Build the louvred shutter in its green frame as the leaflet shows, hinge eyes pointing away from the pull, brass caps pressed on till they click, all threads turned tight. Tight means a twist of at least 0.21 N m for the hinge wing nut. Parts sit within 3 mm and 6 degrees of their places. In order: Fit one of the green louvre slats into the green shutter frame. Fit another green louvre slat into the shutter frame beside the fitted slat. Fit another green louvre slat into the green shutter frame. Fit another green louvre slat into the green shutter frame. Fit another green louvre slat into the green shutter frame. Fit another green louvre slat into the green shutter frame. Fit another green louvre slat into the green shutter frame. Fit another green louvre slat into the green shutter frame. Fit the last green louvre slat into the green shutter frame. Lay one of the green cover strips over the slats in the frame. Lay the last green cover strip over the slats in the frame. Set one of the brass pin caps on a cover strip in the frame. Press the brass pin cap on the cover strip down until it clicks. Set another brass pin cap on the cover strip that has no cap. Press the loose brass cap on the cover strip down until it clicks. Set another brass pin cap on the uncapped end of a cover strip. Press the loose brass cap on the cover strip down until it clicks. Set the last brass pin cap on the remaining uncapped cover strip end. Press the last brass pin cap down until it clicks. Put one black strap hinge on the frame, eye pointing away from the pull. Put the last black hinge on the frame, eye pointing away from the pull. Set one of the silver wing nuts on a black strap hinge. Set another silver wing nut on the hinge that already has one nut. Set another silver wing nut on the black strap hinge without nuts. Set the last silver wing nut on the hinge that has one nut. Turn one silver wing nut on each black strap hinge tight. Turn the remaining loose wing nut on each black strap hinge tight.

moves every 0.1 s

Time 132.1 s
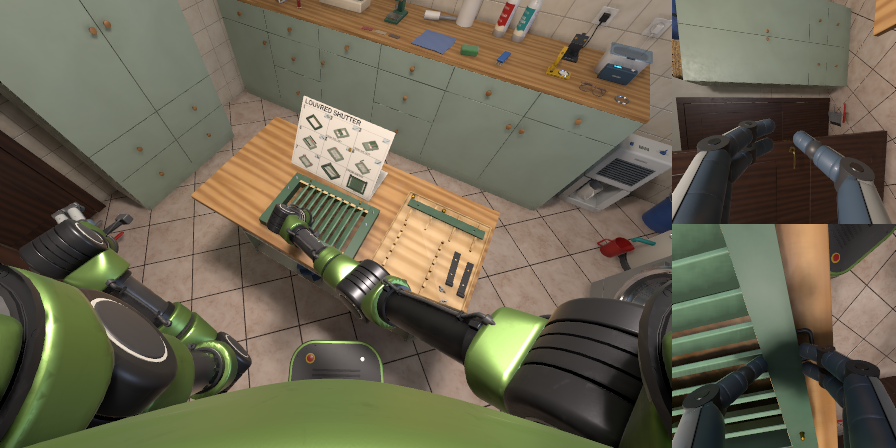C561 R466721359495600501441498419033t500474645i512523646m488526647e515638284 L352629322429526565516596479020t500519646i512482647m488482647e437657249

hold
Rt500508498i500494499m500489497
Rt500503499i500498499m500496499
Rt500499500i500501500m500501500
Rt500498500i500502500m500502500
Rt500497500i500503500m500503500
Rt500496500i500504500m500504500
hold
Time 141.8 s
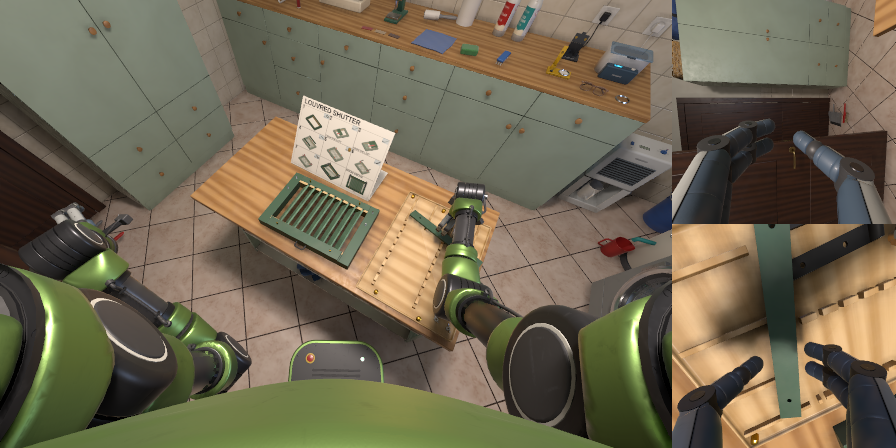C561 R602716367487598488429482432044t500469645i512530647m488530647e568648281 L352629322429526565516596479020t500519646i512482647m488482647e436657249

hold
hold
hold
hold
hold
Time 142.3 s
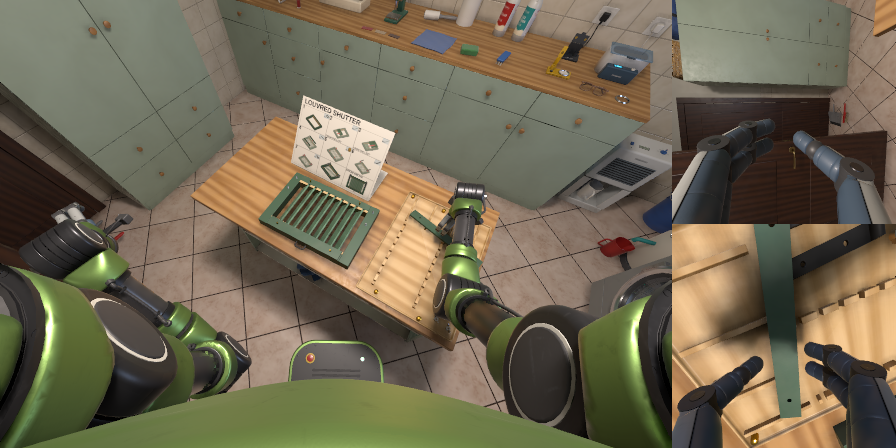C561 R602717368487598488429483432044t500469645i512530647m488530647e568648281 L352629322429526565516596479020t500519646i512482647m488482647e436657249

hold
R499508498
R498516497
R497522497
R497522497
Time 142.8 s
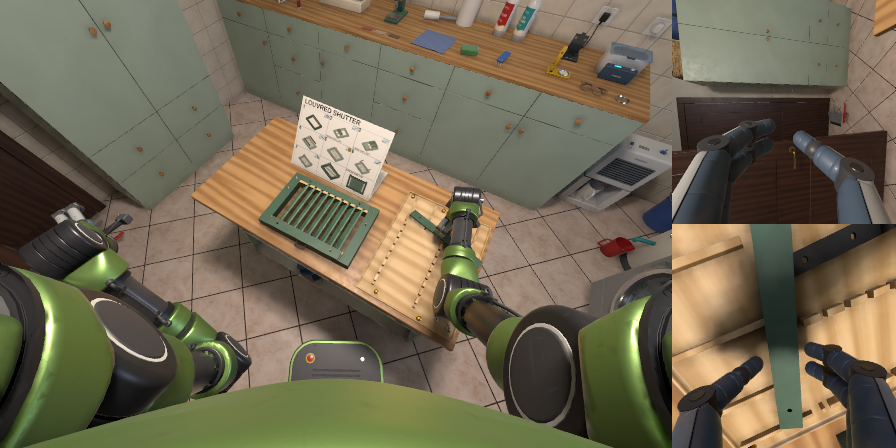C561 R601722367487598488429483432044t500469645i512530647m488530647e568648282 L352629322429526565516596479020t500519646i512482647m488482647e436657249

R497520497501500499500
R498516497
R499510497
R499504498500500500500
hold
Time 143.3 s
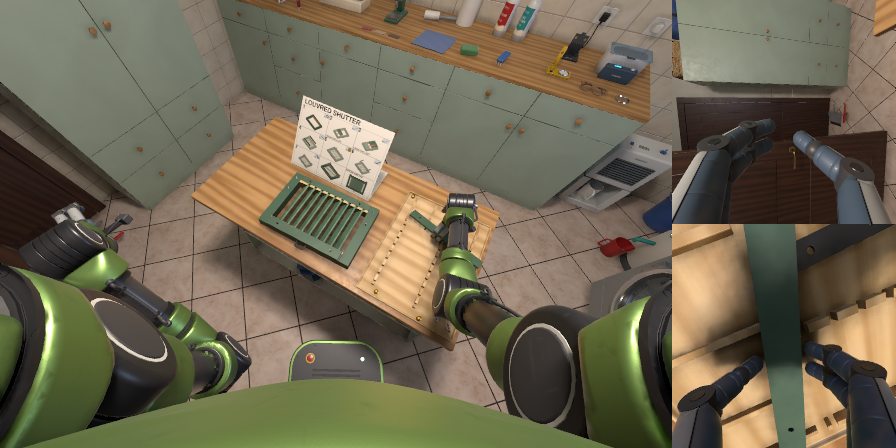C561 R601728366488599489429483432044t500469645i512530647m488530647e567648282 L352629322429526565516596479020t500519646i512482647m488482647e436657249

Rt500504500i500495500m500496500
Rt500505500m500495500
Ri500495500m500495500
Rt500505500i500495500m500495500
Rt500499500i500494500m500495500
Rt500502499i500498499m500499499
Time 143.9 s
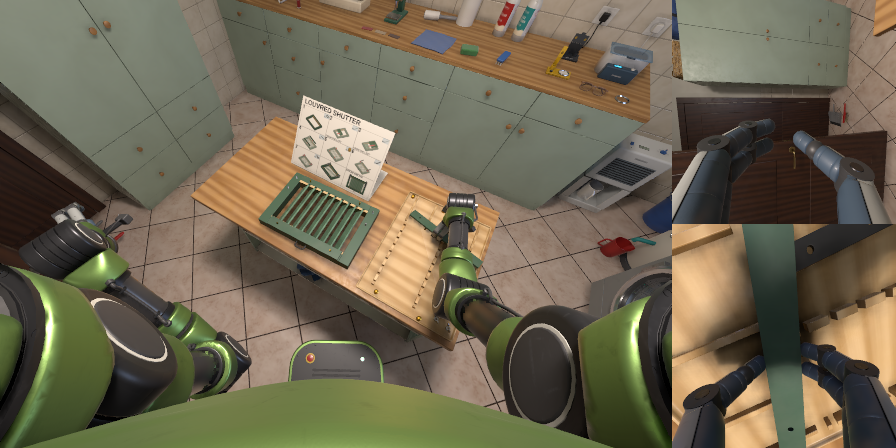C561 R601727366488599488429483432035t500472646i512524647m488525647e567648282 L352629322429526565516596479020t500519646i512482647m488482647e436657249

R500500499t500507498i500495498m500496499
Rt500513497i500493498m500494498
Rt500513497i500492498m500492498
Ri500491498m500491498
hold
R500499499
hold
R500495499
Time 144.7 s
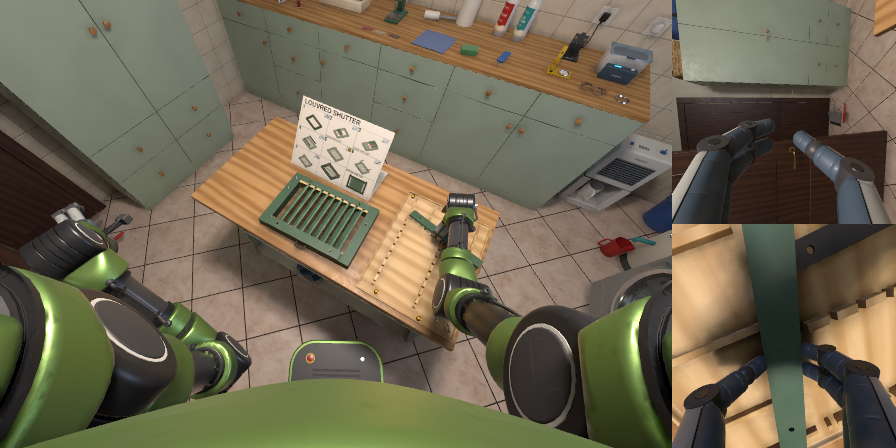C561 R601728366488599488429483432033t500474645i512525647m488525646e567648282 L352629322429526565516596479020t500519646i512482647m488482647e436657249

R500490499
R500483499
R500476499
R500465499
R500458499
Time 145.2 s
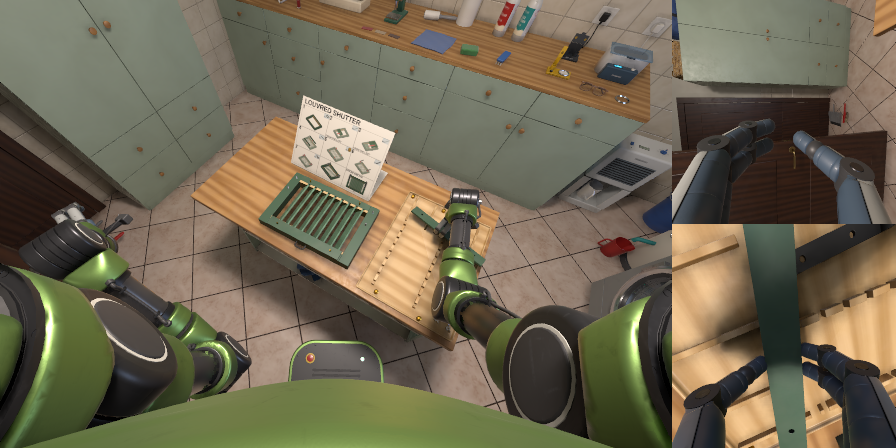C561 R601720366488599489429484432033t500474645i512525647m488525646e567649280 L352629322429526565516596479020t500519646i512482647m488482647e436657249

R500461499
R500469499
R500482499
hold
R500497499
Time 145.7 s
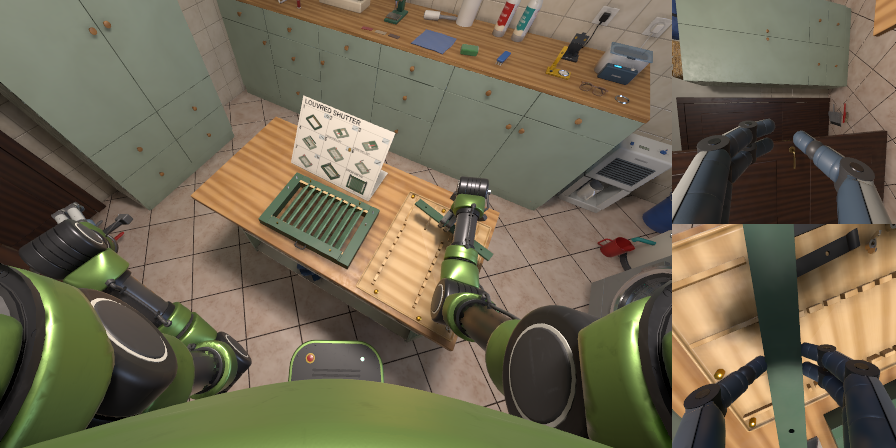C561 R601708366488599489428483432033t500474645i512525647m488525646e566649279 L352629322429526565516596479020t500519646i512482647m488482647e436657249

hold
hold
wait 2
R498499494
R495499487
R492499477
